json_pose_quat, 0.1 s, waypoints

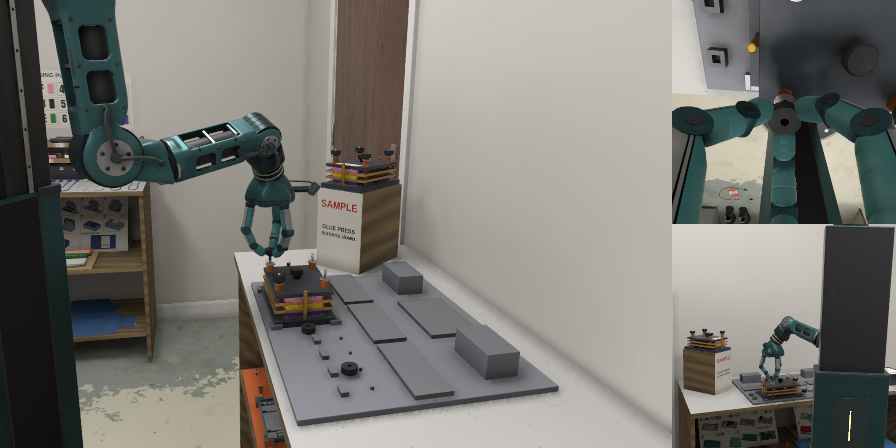R 269 280 116, 0 0 -100, -1 -100 0, 19, tips 0 -18 152, 16 9 152, -15 8 152. Base. Camera 567 -718 425, -16 96 -24, 98 17 3
{"arm": {"position": [0.269, 0.280, 0.116], "rotation": [0.002, 1.000, -0.004, 0.002], "gripper": 0.019, "thumb": [0.000, -0.018, 0.152], "index": [0.016, 0.009, 0.152], "middle": [-0.015, 0.008, 0.152]}, "base": [0.000, 0.000, 0.000]}

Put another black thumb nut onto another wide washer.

{"arm": {"position": [0.269, 0.281, 0.103], "gripper": 0.004, "thumb": [0.000, -0.006, 0.146], "index": [0.000, -0.001, 0.143], "middle": [0.001, 0.001, 0.144]}}
